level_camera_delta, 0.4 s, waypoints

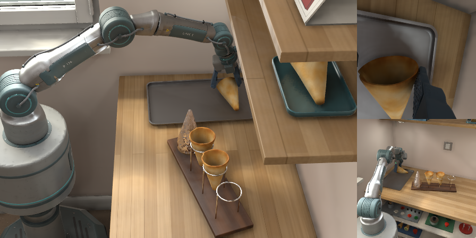R 228 1230 1615, 32 94 15, 95 -30 -11, 82. Base. Camera 1291, 0 66 75, 100 0 0

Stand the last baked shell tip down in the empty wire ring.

R501503500500500500500 B500500500
